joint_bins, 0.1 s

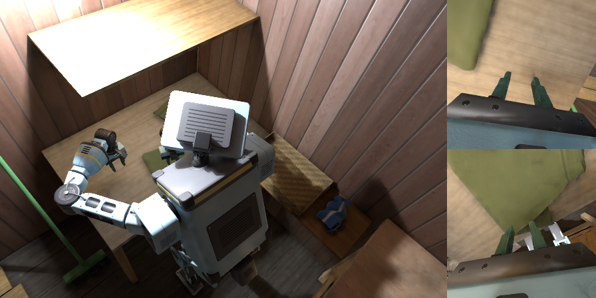R joints 105 18 -77 117 90 -100 117, 351 -21 126, -14 3 -99, -33 -94 2, 32. L joints 114 41 -86 98 95 -94 -117, 498 200 114, -16 -4 -99, -10 99 -2, 43. Torso joints 387. Base. Camera -362 423 1446, 39 -44 -81, -63 -77 11

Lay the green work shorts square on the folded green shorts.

126 120 126 119 131 128 122 74 125 116 129 116 132 126 124 94 128 128 128 128
